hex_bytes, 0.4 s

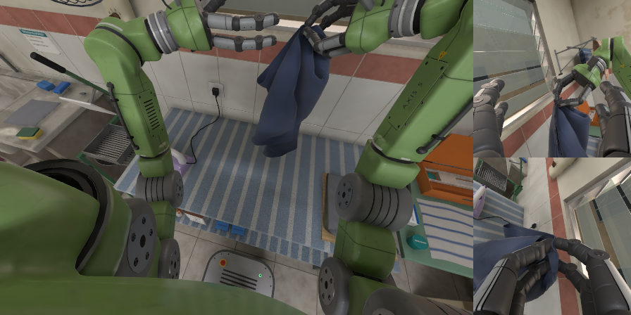R 165 166 432, -50 44 74, 25 -75 61, 0, tips 17 -4 146, 18 10 145, -18 9 148, -18 -7 147. L 29 103 394, 94 -21 26, 31 29 -90, 126, tips 18 74 147, 18 -74 147, -18 -74 147, -18 74 147. Base. Camera 1633, 0 83 55, 100 0 0

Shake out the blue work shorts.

800800800800800800FFF80080080080080080080080080080080080063588968370F513745000800800800800800800800800800800800800800800800
